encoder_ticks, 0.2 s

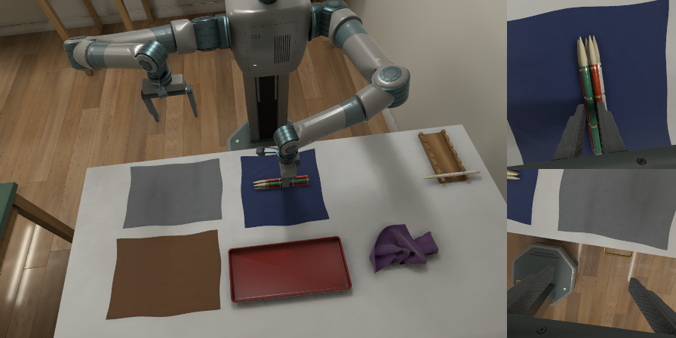R joints 120 77 -92 137 -65 103 -117, 363 -376 1072, 0 0 -100, 0 -100 0, 128. L joints 99 13 -106 95 97 -76 -11, 584 -14 894, 0 0 -100, -100 2 0, 21. Torso joints 663. Base. Camera 1136 -133 1934, -51 1 -86, 11 99 -6
3412,2921,1003,3601,1307,3224,713,128,3171,2194,846,3127,3157,1185,1922,21,663,0,0,2048

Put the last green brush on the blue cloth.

3412,2921,1003,3601,1307,3224,713,128,3171,2195,846,3128,3157,1185,1922,26,663,0,0,2048
